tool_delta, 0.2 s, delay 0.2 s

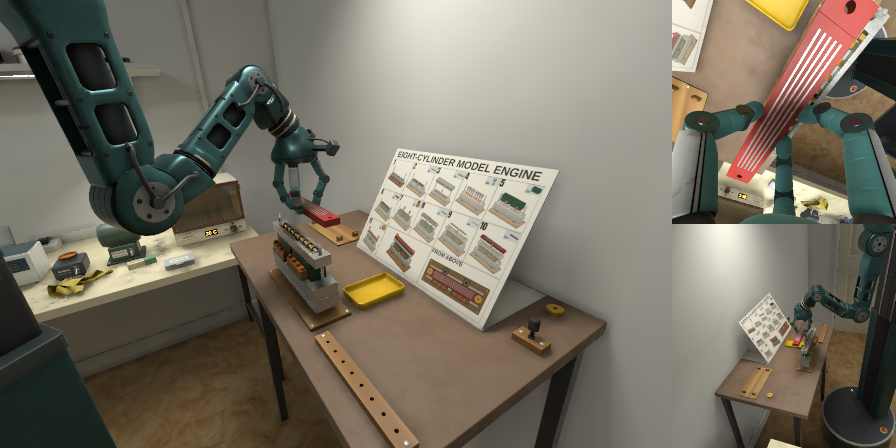R -89 196 628, 1 100 1, -87 1 -50, 38, tips 0 -33 153, 21 12 150, -21 12 150. Base. Camera 395, -3 37 93, 100 7 0

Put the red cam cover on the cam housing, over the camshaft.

R525538509499501500485t500513496i492496497m508496497 B500500500
